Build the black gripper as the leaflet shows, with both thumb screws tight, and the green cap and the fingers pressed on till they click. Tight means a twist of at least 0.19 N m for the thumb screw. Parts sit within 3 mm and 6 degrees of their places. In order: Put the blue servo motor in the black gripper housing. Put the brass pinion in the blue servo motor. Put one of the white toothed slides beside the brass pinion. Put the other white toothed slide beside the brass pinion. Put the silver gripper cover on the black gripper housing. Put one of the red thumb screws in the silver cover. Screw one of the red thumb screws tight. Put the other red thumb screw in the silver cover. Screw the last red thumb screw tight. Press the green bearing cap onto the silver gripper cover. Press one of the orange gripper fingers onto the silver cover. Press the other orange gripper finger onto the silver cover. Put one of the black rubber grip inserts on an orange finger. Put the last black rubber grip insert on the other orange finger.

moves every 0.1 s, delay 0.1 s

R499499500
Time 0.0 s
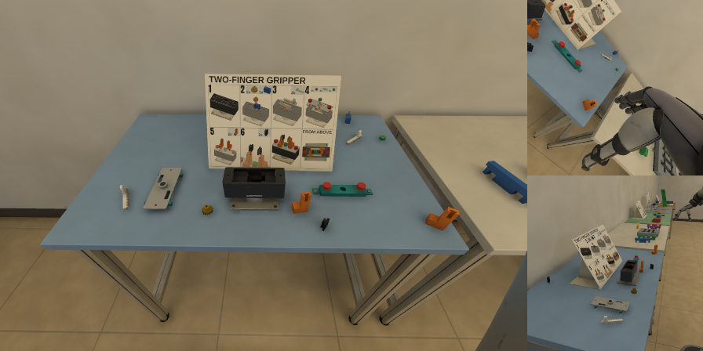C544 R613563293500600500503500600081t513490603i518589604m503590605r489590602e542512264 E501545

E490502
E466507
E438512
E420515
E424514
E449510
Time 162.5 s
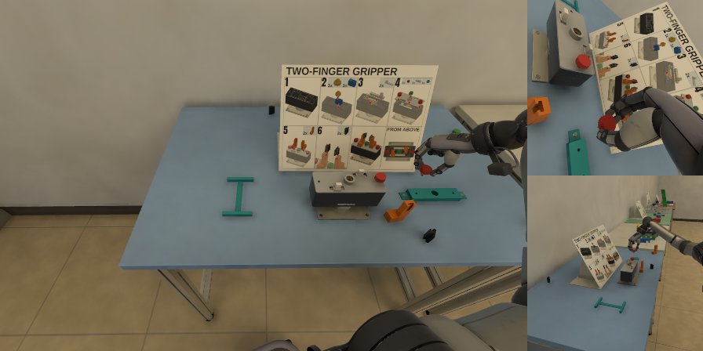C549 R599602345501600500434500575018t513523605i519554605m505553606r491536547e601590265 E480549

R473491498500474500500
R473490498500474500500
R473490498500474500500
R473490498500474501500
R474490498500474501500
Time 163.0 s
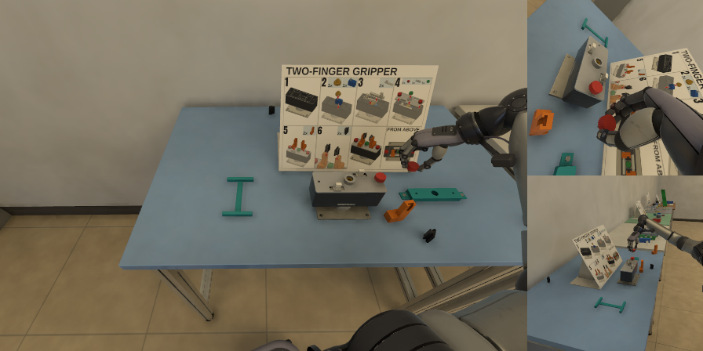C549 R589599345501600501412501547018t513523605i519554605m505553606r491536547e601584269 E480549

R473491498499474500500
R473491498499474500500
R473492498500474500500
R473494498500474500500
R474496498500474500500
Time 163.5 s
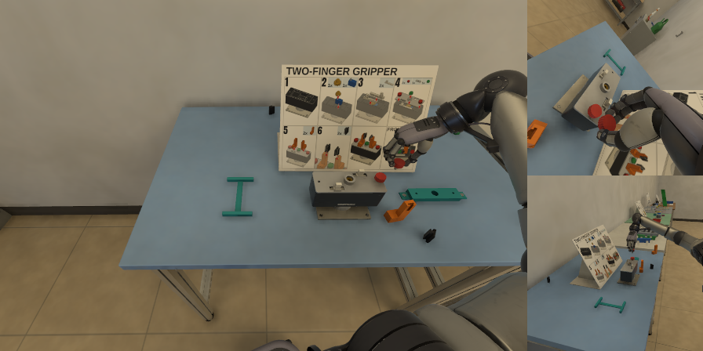C549 R577595344500600500400500510018t513523605i519554605m505553606r491536547e599574276 E480549

R474499498500474500500
R474500498500474500500
R473501498500474500500
R473501498500474500500
R473501498500474500500
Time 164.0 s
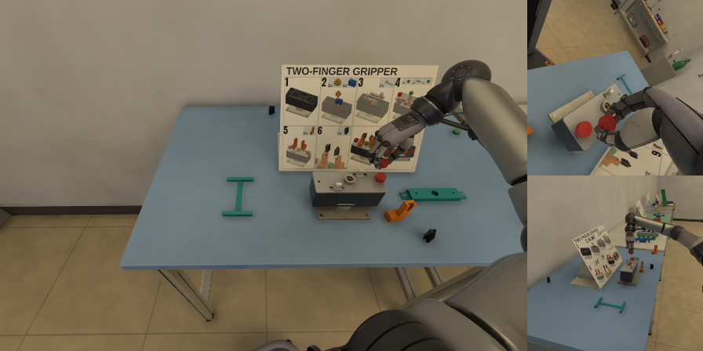C549 R567595343501600501403501474018t513523605i519554605m505553606r491536547e596566282 E480549

R473501498500474500500
R473501498500474500500
R473501498500474500500
R474501498500474500500
R474502498499474500500
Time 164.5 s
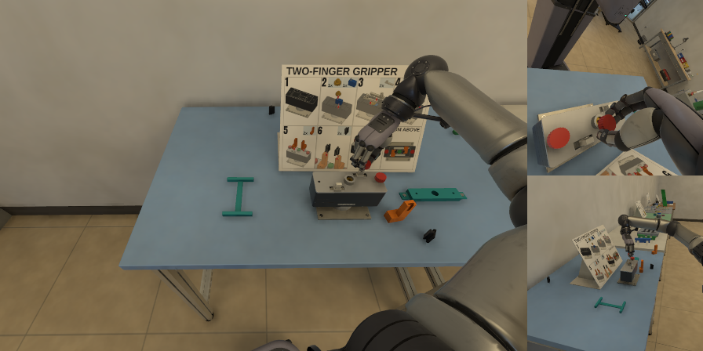C549 R557596343501600501419501442018t513523605i519554605m505553606r491536547e590559289 E480549

R474502498499474500500
R473503498500474500500
R473504498500474500500
R473504497500474500500
R474505497500474500500
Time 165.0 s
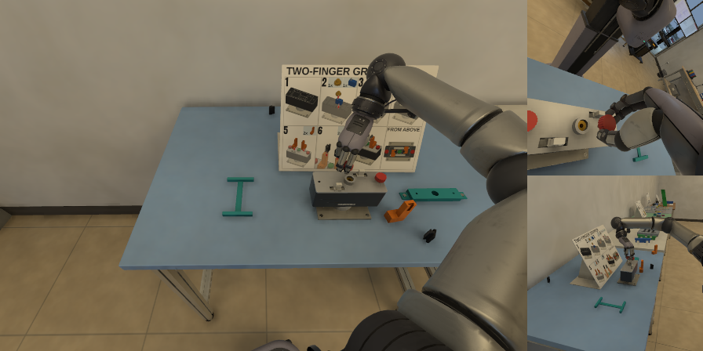C549 R547597343501600500444501417018t513523605i519554605m505553606r491536547e582554296 E480549

R474506498500475500500
R474506498500476500500
R476507498500477500500
R481510498500481500500
R486513498500487500500
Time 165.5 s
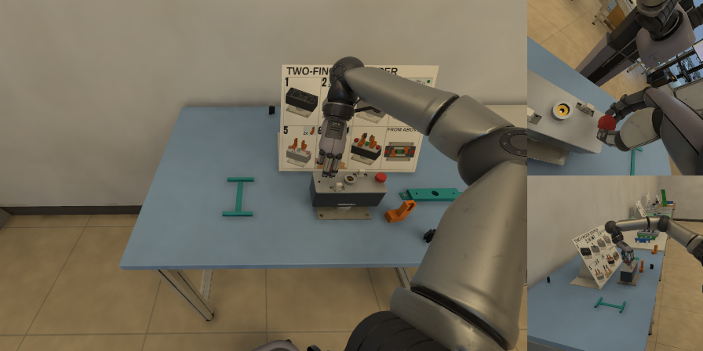C549 R538600342501600500475500403018t513523605i519554605m505553606r491536547e574552302 E480549

R492510498500493500500
R496506499
hold
hold
hold
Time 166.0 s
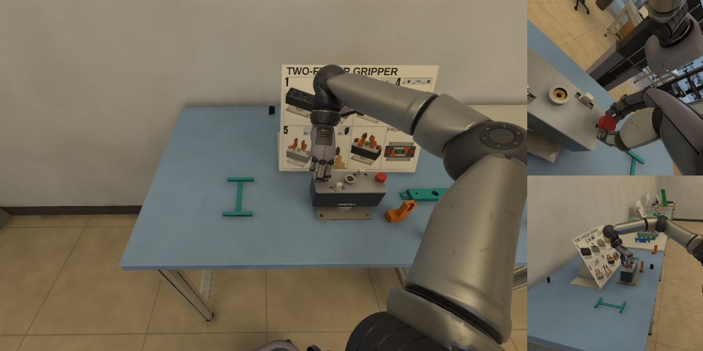C549 R535603342501600500484500401018t513523605i519554605m505553606r491536547e573552303 E480549

R499499498
R499499497500500501500
R499501497
R499502498
R499504498
R500504499
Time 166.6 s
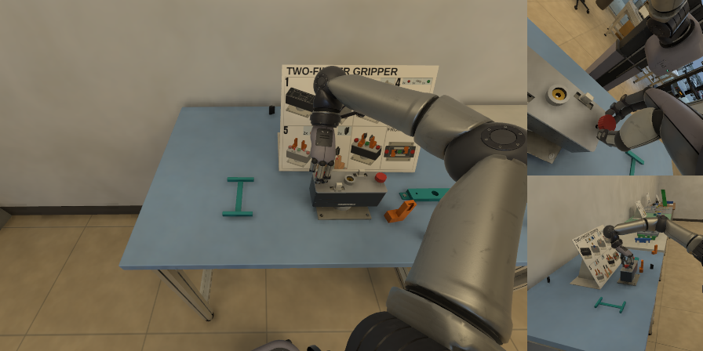C549 R535603341500600500484500401018t513523605i519554605m505553606r491536547e573552303 E480549

R500504499
hold
R499502499
R499502499
hold
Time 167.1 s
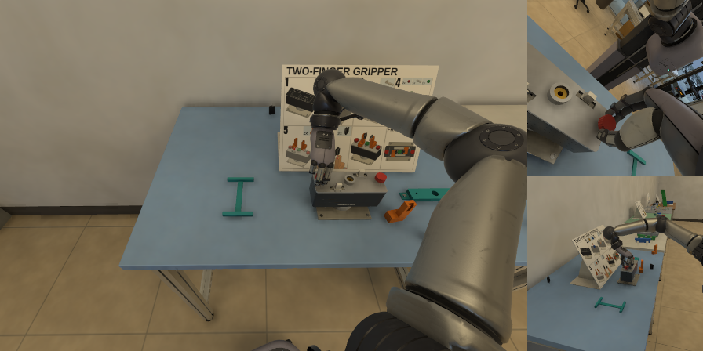C549 R535605341500600500484500401018t513523605i519554605m505553606r491536547e573553303 E480549

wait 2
R500501500500503500500
R500501500500522500500
R500501499500544500500
R500500499500563500500
R500500499499571500500
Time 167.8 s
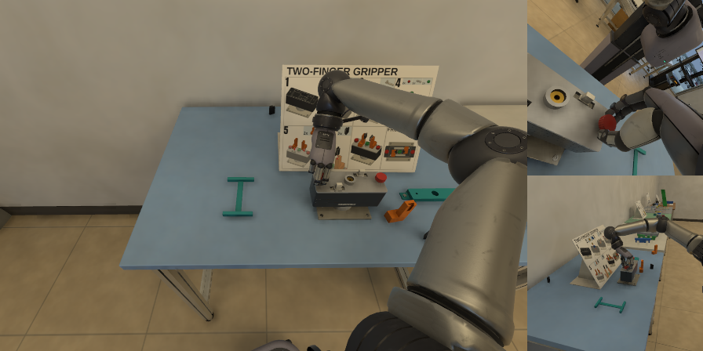C549 R535605342500600501467501406018t512523605i519554605m505553605r491536547e576553301 E480549

R500500499499575500500
R499500499499575501500
R499500499500576501500
R499501499500575502500t504511497
R498501499500576502500
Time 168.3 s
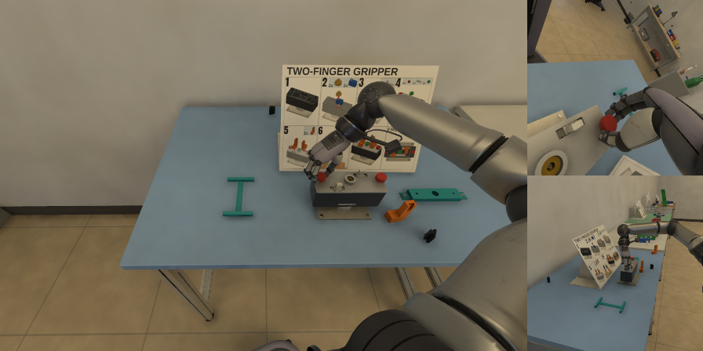C549 R536605342502600500401502485018t510523604i519554605m504554606r491536547e596566283 E480549

R498501499500575502500e518552466
R498500499500576501500
R499500499501576501500
R499500499501576501500
R499500499502576501500t505510498
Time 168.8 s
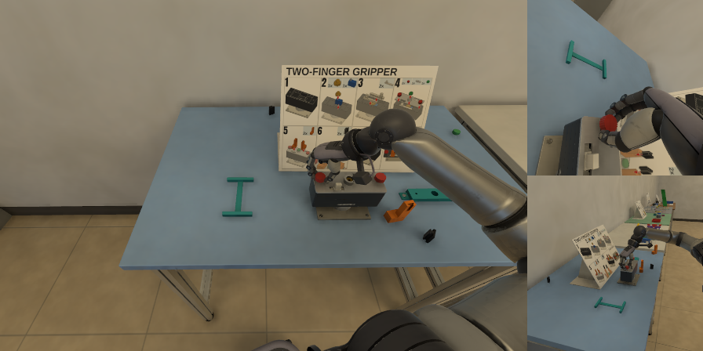C549 R535606342501600499435502576018t511523604i519554605m504554606r491536547e600580273 E480549

R498500499502576501500
R498500499502576500500
R498500499501576500500
R498500499501576500500
R498500499501576499500
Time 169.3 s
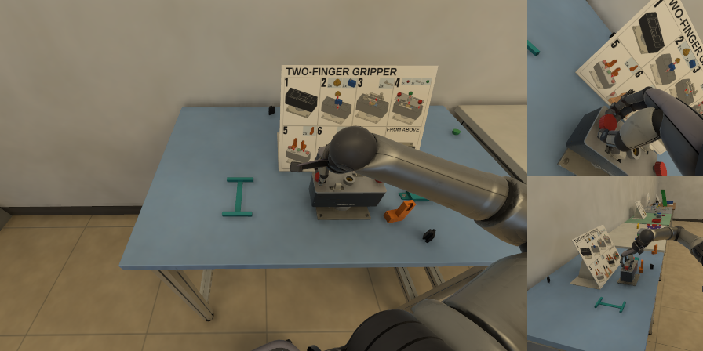C549 R535606342500600499521502598018t512524604i520555605m504554606r491536547e596567282 E480549

R497500499501575499500e445445541
R497500499500575498500e440444533
R498500499500575498500e435443524
R498500500500576498500e432446517
R498499500501573498500e435454510
